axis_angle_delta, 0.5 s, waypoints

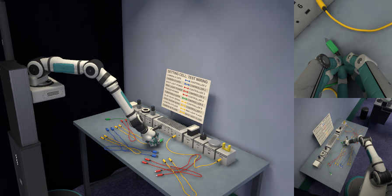R 603 -478 838, 62 -3 -79, -79 4 -62, 4, tips 0 -12 147, 12 -5 148, 6 7 147, -6 6 147, -12 -5 148. Base. Camera -459 -1714 1748, 59 73 -34, 78 -63 0

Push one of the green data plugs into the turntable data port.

position: -3.1 -0.5 -0.2; rotation: 0.06 0.04 1.00 6.0; gripper: 0.9; thumb: 0.0 0.0 0.0; index: -0.1 0.1 -0.1; middle: 0.1 0.4 0.1; ring: 0.0 0.7 0.2; little: 0.1 0.2 -0.1
base: 0.0 0.0 0.0
